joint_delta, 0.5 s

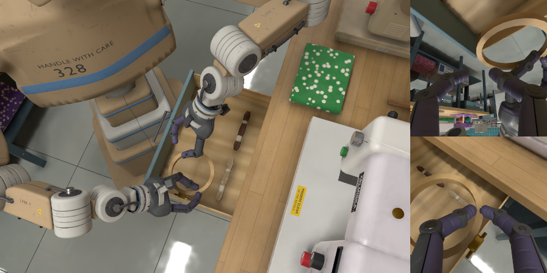R joints 73 6 -59 71 -66 -8 148, 473 85 194, 12 73 -68, 99 -14 2, 3, tips 0 -11 145, 0 9 146. L joints 103 42 -88 123 -60 9 5, 363 99 237, 9 -54 -84, 99 15 1, 27, tips 0 22 146, 0 -22 147. Torso joints 402. Camera 629 96 1028, -31 8 -95, 42 90 -6

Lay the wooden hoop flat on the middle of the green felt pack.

R511499503486494508495497t500510496i500486494 L494490496484500494493501t500500500i500500500
